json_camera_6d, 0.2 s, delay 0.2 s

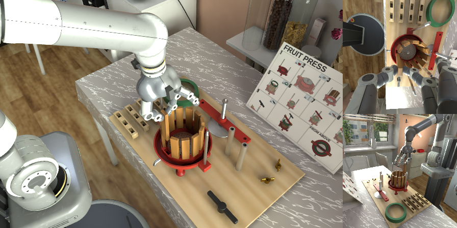R -23 -4 802, 11 60 79, 79 -54 30, 6, tips 0 -15 175, 30 98 176, 0 13 177, -30 98 175. Camera 899, -5 -65 -76
{"arm": {"position": [-0.023, -0.004, 0.802], "rotation": [-0.609, -0.588, 0.532, 0.785, -0.541, 0.301], "gripper": 0.006, "thumb": [0.000, -0.015, 0.175], "index": [0.030, 0.098, 0.176], "middle": [0.000, 0.013, 0.177], "ring": [-0.030, 0.098, 0.175]}}

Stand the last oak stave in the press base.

{"arm": {"position": [-0.020, 0.041, 0.854], "rotation": [-0.607, -0.586, 0.536, 0.786, -0.543, 0.296], "gripper": 0.000, "thumb": [0.000, 0.002, 0.167], "index": [0.030, 0.098, 0.176], "middle": [0.000, -0.014, 0.163], "ring": [-0.030, 0.098, 0.176]}}
